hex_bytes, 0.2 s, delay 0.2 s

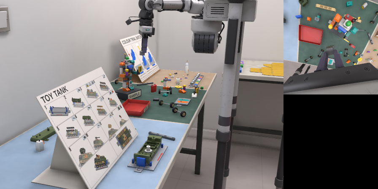R 13 252 1646, -6 100 2, -16 -3 99, 20. Base. Camera 520, 0 28 96, 100 -1 0

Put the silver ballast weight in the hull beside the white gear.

8A154C7817F481388ADE8800800800
